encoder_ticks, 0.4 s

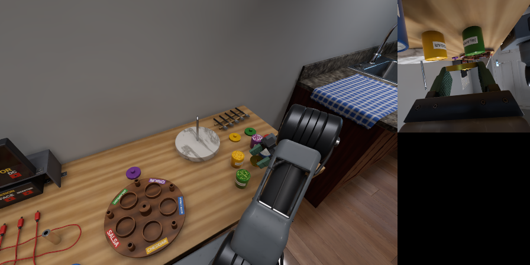R joints 62 38 93 33 94 30, 331 -293 107, 19 79 -59, -97 24 0, 55. Torso joints 475. Base. Camera 15 128 660, 67 -34 -66, -46 -89 0
2754,2484,3105,2421,3116,2393,55,475,0,0,2048

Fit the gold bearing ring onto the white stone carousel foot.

2654,2382,3165,2619,2988,2603,46,475,0,0,2048
